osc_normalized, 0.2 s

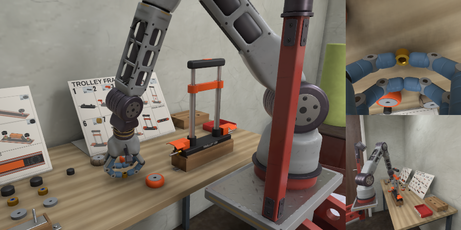R 683 286 17, 28 -9 -95, 35 94 1, 13, tips 18 -15 131, 18 14 131, -18 6 130, -18 -6 130. Base. Camera 14 660 426, 72 -63 -28, -66 -75 0

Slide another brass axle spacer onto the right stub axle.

[0.000, 0.000, 0.088, 0.000, 0.000, 0.000, 1.00, 0.000, 0.000, 0.000, 0.000, 0.000, 0.000, 0.000, 0.000, 0.000, 0.000, 0.000, 0.000, 0.000, 0.000, 0.000]
